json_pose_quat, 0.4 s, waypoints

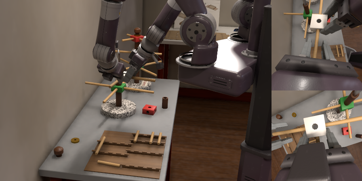R 433 84 252, 48 15 -87, 31 -95 0, 57. L 427 175 270, 34 -64 -69, -94 -30 -18, 34. Base. Camera -474 1156 763, 58 -72 -38, -77 -63 1
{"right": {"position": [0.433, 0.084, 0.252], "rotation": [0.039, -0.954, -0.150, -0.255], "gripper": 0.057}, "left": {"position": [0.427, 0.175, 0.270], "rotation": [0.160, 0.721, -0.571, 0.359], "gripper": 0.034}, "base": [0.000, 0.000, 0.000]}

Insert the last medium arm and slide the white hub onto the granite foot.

{"right": {"position": [0.432, 0.084, 0.252], "rotation": [0.041, -0.955, -0.149, -0.255], "gripper": 0.047}, "left": {"position": [0.406, 0.209, 0.312], "rotation": [0.160, 0.721, -0.571, 0.358]}}
